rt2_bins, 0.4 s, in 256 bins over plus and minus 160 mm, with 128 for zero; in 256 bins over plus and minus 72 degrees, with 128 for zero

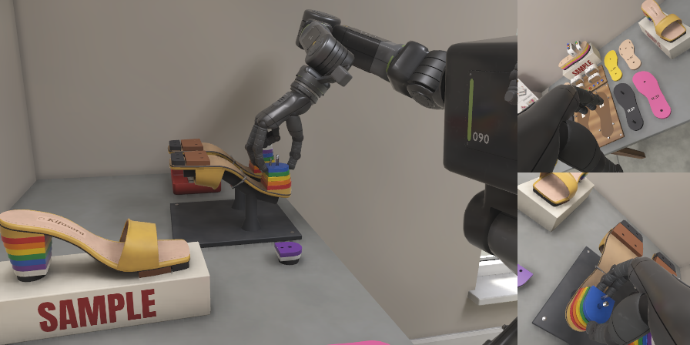R 406 -219 137, 0 0 -100, 100 -9 0, 41, tips 15 18 124, 24 74 125, 6 73 126, -10 43 56, -22 42 51. L 325 265 315, 0 0 -100, -100 0 0, 96, tips 15 12 123, 21 -106 124, 4 -106 125, -13 -107 122, -28 -104 102. Base. Camera 708 534 343, -32 -91 -27, -94 33 1

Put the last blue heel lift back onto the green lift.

0 128 128 128 128 128 128 114 128 120 128 128 135 128 128 136 128 128 127 129 128 128 128 128 128 128 128 128 128 0 128 128 128 128 128 128 128 128 128 128 128 128 128 128 128 128 128 128
